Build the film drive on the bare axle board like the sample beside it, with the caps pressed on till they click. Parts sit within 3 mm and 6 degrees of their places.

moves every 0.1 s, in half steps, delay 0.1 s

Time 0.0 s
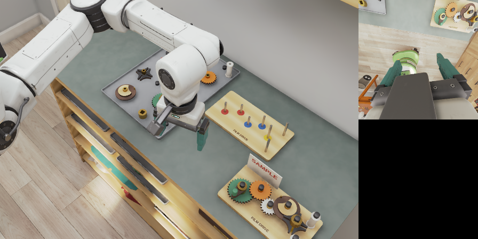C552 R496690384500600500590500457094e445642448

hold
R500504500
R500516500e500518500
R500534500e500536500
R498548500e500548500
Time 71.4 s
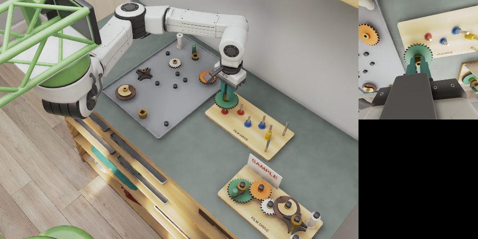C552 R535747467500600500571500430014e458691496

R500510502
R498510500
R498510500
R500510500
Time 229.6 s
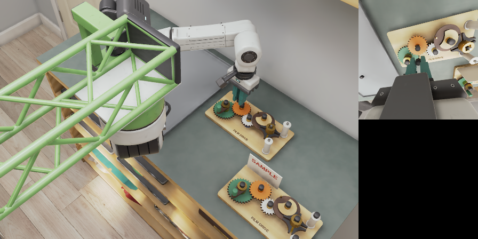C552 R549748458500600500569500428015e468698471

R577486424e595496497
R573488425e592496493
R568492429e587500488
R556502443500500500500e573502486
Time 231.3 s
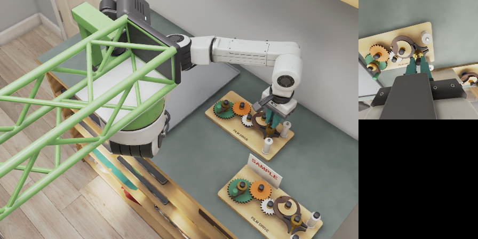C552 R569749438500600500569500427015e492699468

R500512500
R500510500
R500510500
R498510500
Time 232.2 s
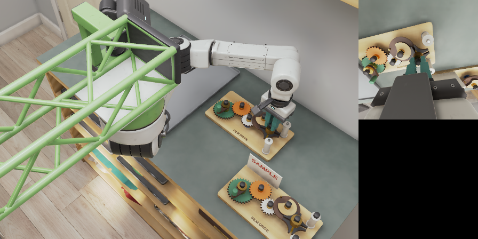C552 R569752438500600500569500428015e492701468

hold
hold
hold
R500500500500500500512
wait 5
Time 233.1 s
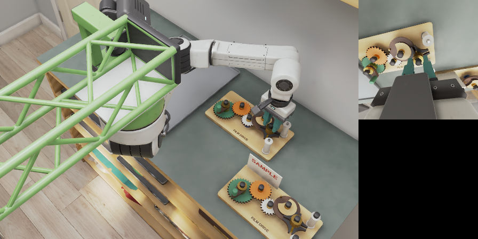C552 R569752438500600500569500428027e492701468

R498494498
R498484498
R496470501
R486452510
R469446522e470462516
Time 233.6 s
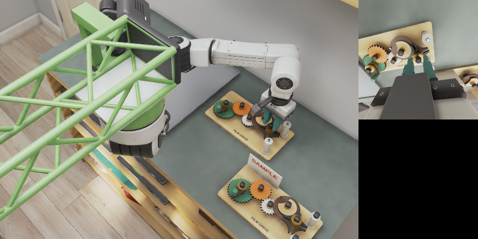C552 R568748438500600500569500428027e491699469

R444458537e436450523
R424480552e412462520
R413498559e397488512
R411510558e395502503
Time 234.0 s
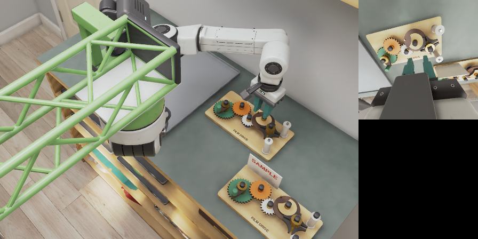C552 R556741447501600501569500428027e475692472

R411518558
R411520560
R413520561
R411520560e406506479
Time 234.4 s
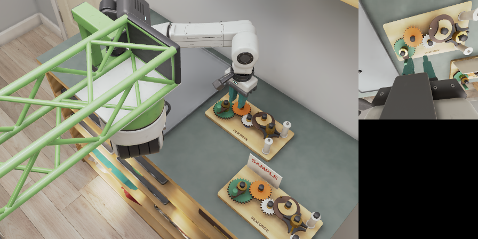C552 R537745459501600500569500428027e453694470

R411520558e409500475
R411518558e413500472
R413518559e420502469
R413520561e426500467
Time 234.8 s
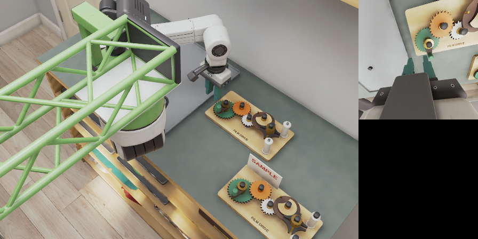C552 R519749472500600500569500428027e434695464

R413518561
R411518560
R411520558
R411520558
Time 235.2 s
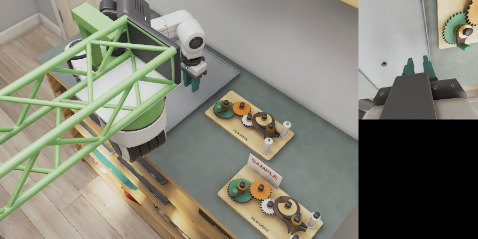C552 R500753484500600500569500428027e420696457

R413520559e456494470
R413518559e463496473
R417518557e471512474
R429520549
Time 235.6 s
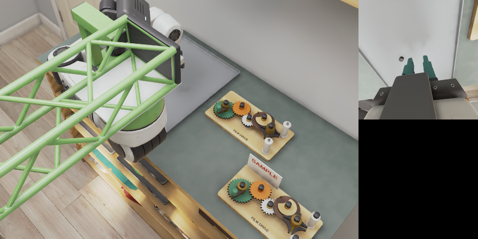C552 R482757497500600500569500428027e412696450

R451520532
R473518516
R489510507
hold
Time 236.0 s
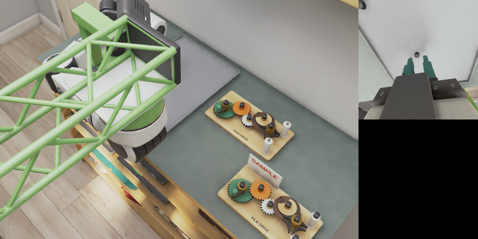C552 R473761502500600500569500427027e410699448

hold
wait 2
R502508500
R502518500
R500532500
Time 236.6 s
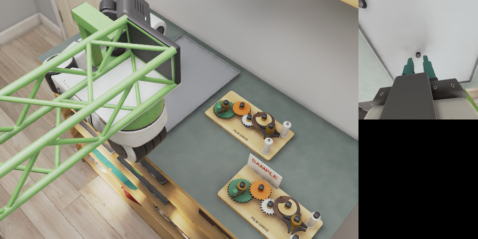C552 R473762503500600500569500428027e411700448

R500540500
R500536500
R500524500
R500512500
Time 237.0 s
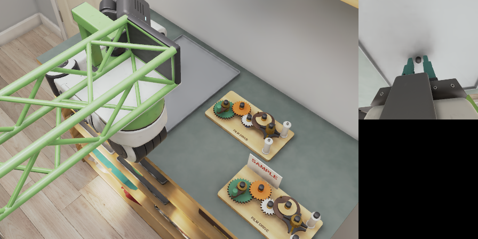C552 R473769503500600500569500428027e412703448

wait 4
R500500500500500500473
hold
hold
hold
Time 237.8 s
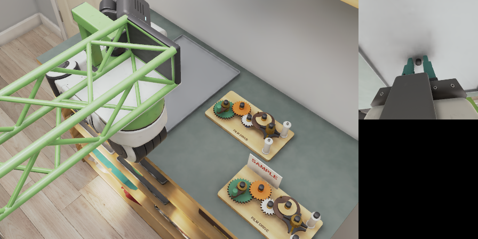C552 R473771503500600500569500428027e412704448

hold
hold
hold
hold
R500490498
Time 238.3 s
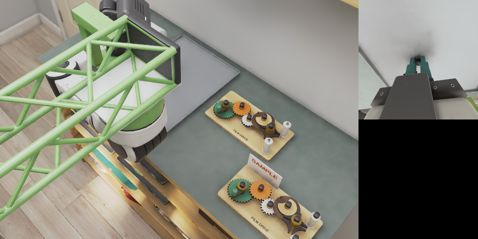C552 R473771503500600500569500428015e412704448

R502476498
R515456492
R537440481e506466517
R559436466
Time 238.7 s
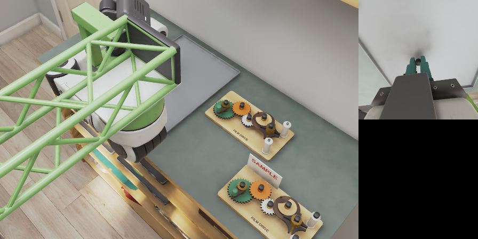C552 R476763501500600501569500428015e412700449

R577444454
R590460448
R597474445e549494537
R599482445e555496538
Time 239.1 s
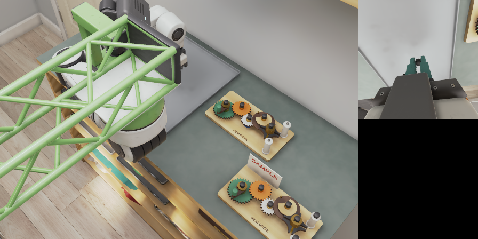C552 R494754491500600501569500428015e419697456

R599486443e565500539
R599488443e571502538
R599490443
R599490443
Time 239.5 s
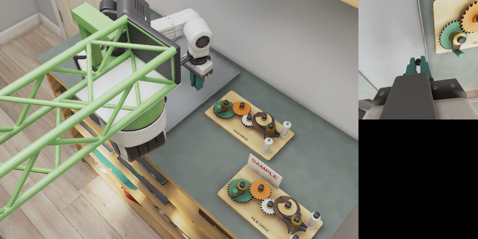C552 R515751479500600500569500428015e434697464

R599490443
R599488445e593496529
R597488445
R597490445
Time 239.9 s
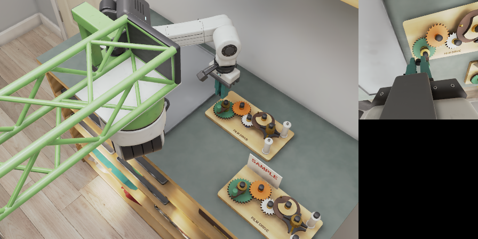C552 R535749468500600500569500428015e453697470

R599490443
R599490443e608494507
R599488443500500500500e609490501
R599488445e608490495
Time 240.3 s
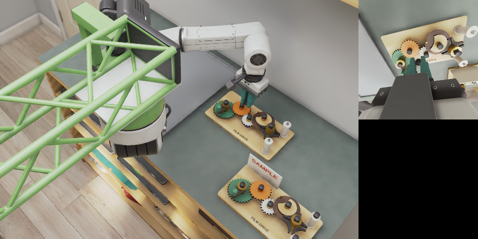C552 R556747456500600500569501428015e476696471

R599490443e605492488
R597492445e603490482
R592494446
R575502458
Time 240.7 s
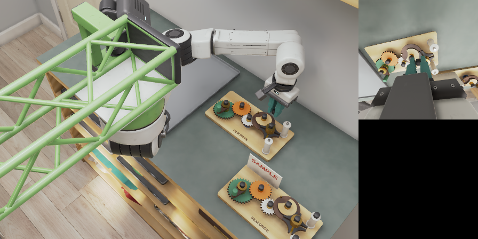C552 R576745444499600500569500428015e498694468

R546514472
R522516487
R507510495
hold
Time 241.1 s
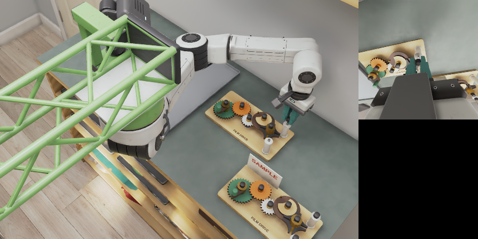C552 R583748441500600500569500428015e504696465

hold
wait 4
R500502500
R500506502
R498510502
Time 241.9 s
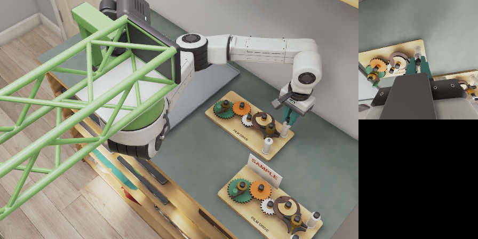C552 R583749441500600500569500428015e504696465

R498512500
R500512498
R500510500
R500510500
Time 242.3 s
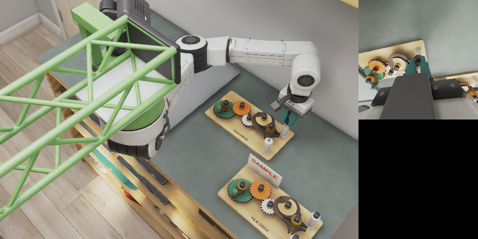C552 R583751441500600500569500428015e504698465

R500510500
R498510500
hold
R500500500
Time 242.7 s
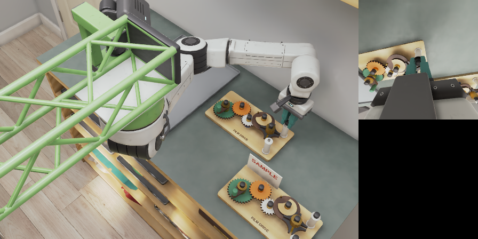C552 R583752441500600500569500428015e504698465

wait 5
R498500500500500500512
hold
hold
hold
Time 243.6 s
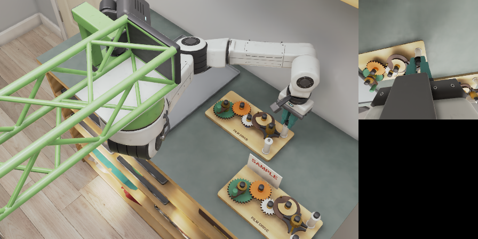C552 R583752441500600500569500428015e504698465

hold
hold
R500496500
R500484500
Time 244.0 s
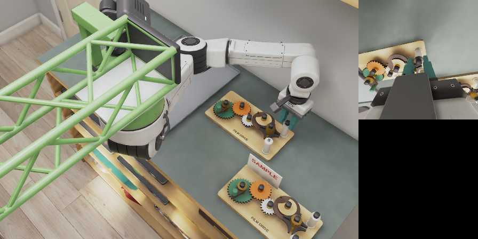C552 R582752441500600500569500428027e504698465

R498470502
R488460512
R474458529
R451472550
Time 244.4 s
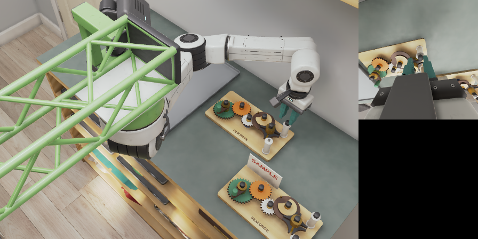C552 R580745444500600500569500428027e501695467

R434492568e422498523
R425508576e412500522
R422512578e413504516
R422512578e412504512
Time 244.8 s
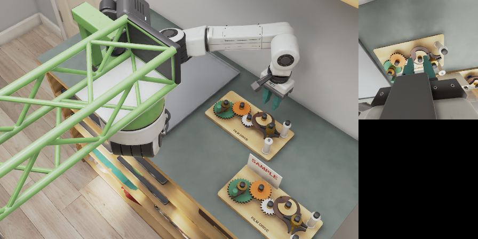C552 R565745459500600500569500428027e484695471

R422512580e416504507
R424512580e419502503
R424512578e423502499
R422512578e430504496
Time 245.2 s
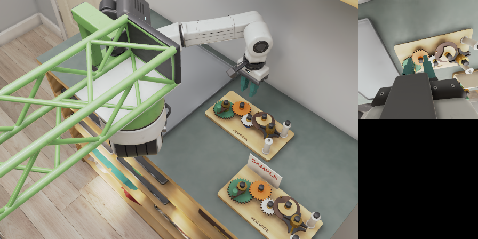C552 R549748475500600500569500428027e467696472

R422512578e432500495
R424512580e438496493
R424512580e445496492
R422512578e449498491
